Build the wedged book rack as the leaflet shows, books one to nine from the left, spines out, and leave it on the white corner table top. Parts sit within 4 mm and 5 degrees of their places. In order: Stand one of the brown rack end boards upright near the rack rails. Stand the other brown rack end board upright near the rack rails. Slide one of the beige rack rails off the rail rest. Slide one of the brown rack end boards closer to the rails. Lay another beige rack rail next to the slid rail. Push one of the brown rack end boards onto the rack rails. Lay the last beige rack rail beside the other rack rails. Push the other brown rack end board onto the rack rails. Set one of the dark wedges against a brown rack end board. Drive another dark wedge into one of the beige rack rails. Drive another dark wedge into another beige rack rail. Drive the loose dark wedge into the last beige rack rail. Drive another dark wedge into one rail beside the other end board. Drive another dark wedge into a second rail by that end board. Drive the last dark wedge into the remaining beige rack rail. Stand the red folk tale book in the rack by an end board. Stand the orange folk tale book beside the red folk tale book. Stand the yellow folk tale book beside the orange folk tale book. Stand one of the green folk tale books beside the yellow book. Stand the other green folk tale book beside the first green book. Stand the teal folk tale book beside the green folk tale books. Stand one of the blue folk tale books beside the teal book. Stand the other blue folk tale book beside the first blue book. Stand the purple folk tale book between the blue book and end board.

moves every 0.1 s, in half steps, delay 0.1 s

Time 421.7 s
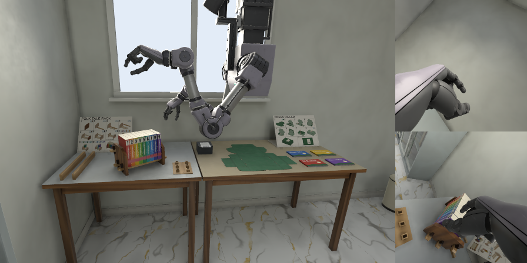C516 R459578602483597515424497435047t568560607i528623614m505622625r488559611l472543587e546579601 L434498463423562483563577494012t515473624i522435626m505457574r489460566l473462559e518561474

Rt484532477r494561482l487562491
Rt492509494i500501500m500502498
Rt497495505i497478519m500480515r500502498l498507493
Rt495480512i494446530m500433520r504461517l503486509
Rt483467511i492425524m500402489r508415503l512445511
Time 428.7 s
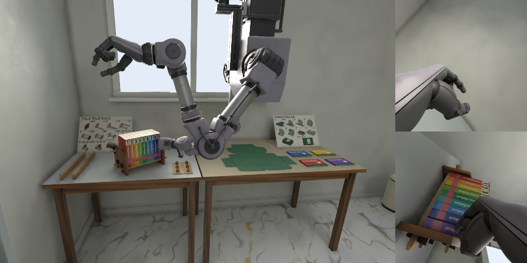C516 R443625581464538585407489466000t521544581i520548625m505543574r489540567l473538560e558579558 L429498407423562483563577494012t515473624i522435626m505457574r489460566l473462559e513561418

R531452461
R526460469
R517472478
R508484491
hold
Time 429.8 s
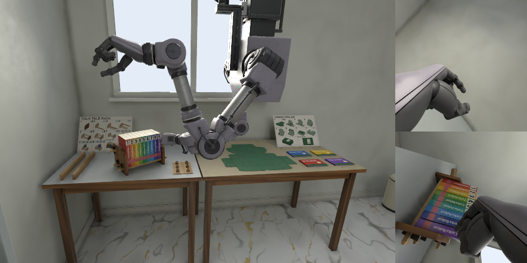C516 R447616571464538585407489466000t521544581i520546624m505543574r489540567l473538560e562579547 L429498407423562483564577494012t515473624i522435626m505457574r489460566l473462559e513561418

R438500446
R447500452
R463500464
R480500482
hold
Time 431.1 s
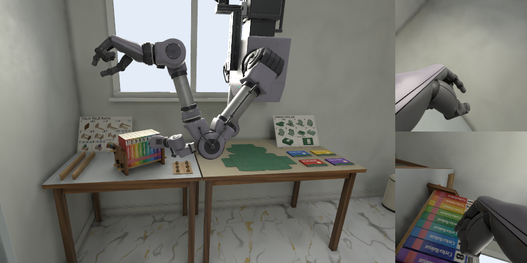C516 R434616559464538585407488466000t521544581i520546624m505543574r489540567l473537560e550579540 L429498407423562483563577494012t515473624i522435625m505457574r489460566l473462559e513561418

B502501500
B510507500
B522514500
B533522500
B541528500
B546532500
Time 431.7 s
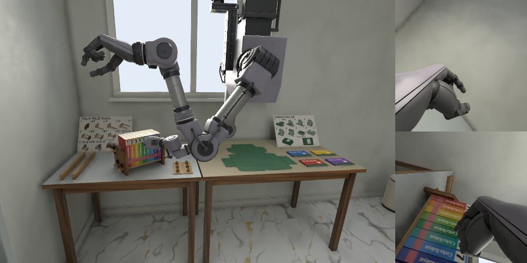C516 R424616552464538585407488466000t521544581i520546624m505543574r489540567l473537560e538579530 L419498400423562483563577494012t515473624i522435626m505457574r489460566l473462559e500561409

B550534500
R497500499 B550534500
B548533500
B544530500
B536525500
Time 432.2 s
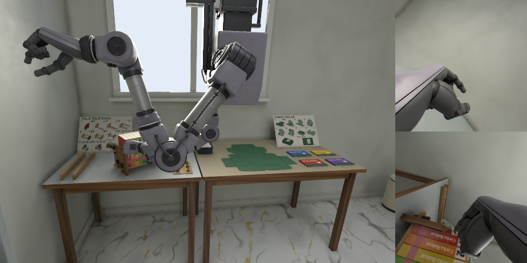C516 R398616531464538585407488466000t521544581i520546624m505543574r489540567l473538560e513579510 L394498379423562483563577494012t515473624i522435626m505457574r489460566l473462559e475561388

B528519500
B517512500
hold
hold
hold
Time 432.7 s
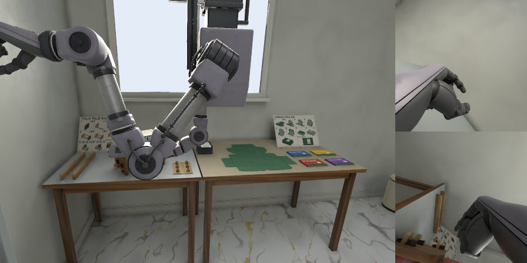C516 R388616523464538585407488466000t521544581i520546624m505543574r489540567l473537560e505579504 L384498371423562483563577494012t515473624i522435625m505457574r489460566l473462559e468561382

hold
hold
hold
hold
Rt500501503i500505502m500500501
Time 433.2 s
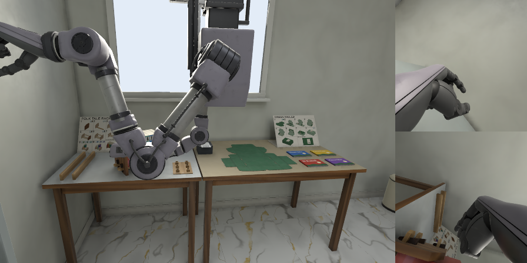C516 R389616523464538585407488466000t521544581i520546624m505543574r489540567l473538560e505579504 L384498371423562483563577494012t515473624i522435625m505457574r489460566l473462559e468561382

Rt499498519i501516504m500502513r500499506l500499501
Rt497479539i503537505m500514535r500503527l501497516
Rt495456540i504546501m500545547r498531551l498513540
Rt495447523i504542496m500554536r496559548l491547546
Rt498464506i503525495m500544516r495557527l486567525
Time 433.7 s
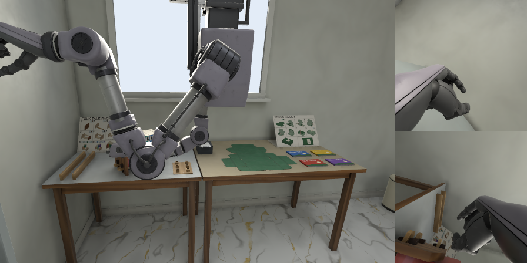C516 R389616523464538585407489466065t516507625i525593628m505580623r488565617l471549600e505579504 L384498371423562483563577494012t515473624i522435625m505457574r489460566l473462559e468561382

Rt499482498i501512497m500525502r497535505l489552504
Rt500493499m500512500r498517498l495522495
hold
Rl500502499
Rr500502500
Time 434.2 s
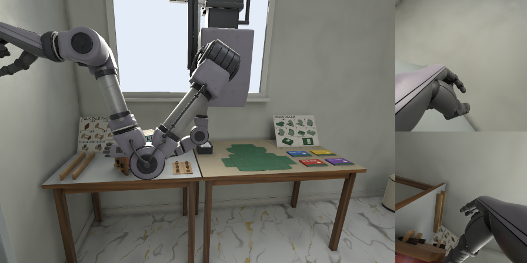C516 R389616523464538585407488466096t515488623i526604625m505606626r484606622l461600604e505579504 L384498371423562483563577494012t515473624i522435626m505457574r489460566l473462559e468561382

hold
hold
hold
hold
hold
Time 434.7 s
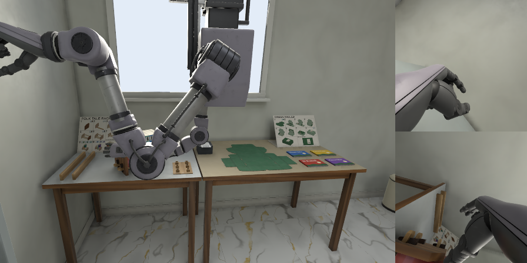C516 R389616523464538585407488466096t515488623i526604625m505606626r484606622l460602603e505579504 L384498371423562483563577494012t515473624i522435625m505457574r489460566l473462559e468561382

hold
hold
hold
hold
hold
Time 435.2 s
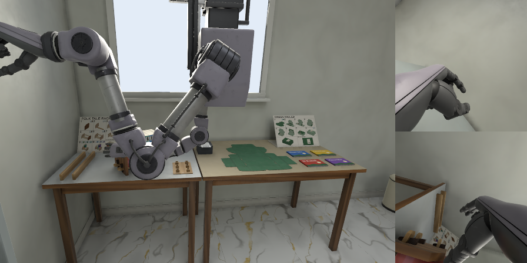C516 R389616523464538585407488466096t515488623i526604625m505606626r484606622l460602603e505579504 L384498371423562483563577494012t515473624i522435625m505457574r489460566l473462559e468561382

done
